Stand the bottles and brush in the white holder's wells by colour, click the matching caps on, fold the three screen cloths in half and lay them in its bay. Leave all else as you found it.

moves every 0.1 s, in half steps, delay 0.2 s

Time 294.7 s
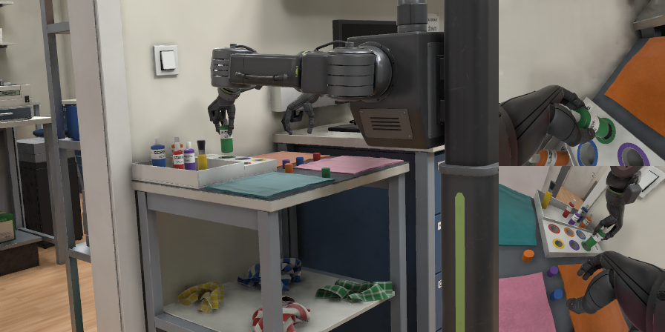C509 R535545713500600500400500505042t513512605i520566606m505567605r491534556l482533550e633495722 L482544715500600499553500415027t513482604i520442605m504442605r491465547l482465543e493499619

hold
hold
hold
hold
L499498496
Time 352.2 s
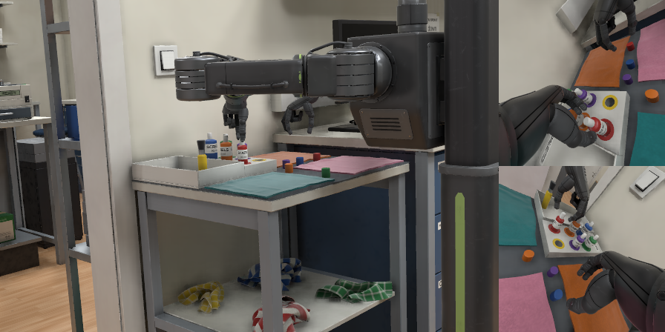C509 R535545713500600500400500505042t513512605i520566606m505567605r491534556l482533550e632494721 L494541681500600500510500400038t513486604i520436605m506436605r491466556l482468550e476501585

L458468449500494500500e493486452
L448488439498494500500e492492436
L443496433500492500500
L443498433500492500500m500501500
L443498433500492500500m500499500
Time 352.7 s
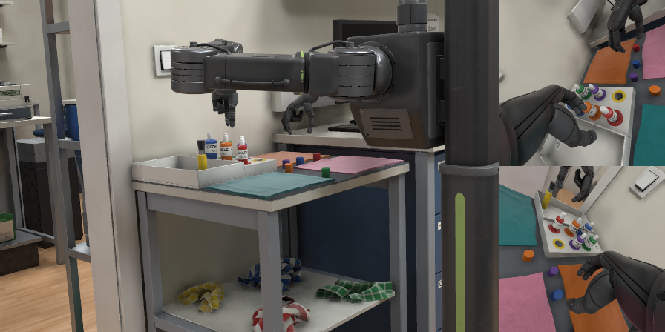C509 R535545713500600500400500505042t513512605i520566606m505567605r491534556l482533550e632495721 L485534672500600500513500401037t513485604i520436605m506435605r491466556l482468550e475498575

L443498433498492500500i500501500m500501500
L445500433498492500500
L447510437500494500500
L453524444500494500500
L466544460
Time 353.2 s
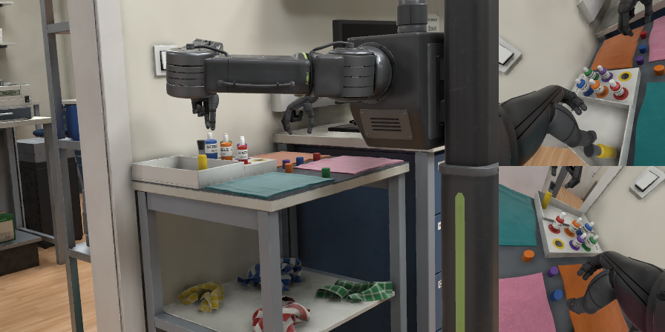C509 R535545713500600500400500505042t513512605i520566606m505567605r491534556l482533550e632495721 L474534658500600500519500402036t513485604i520437605m506436605r491466556l482468550e475500561

L481562477
L494568491e500522492
L500566498e500518498
L502556498
L502546498
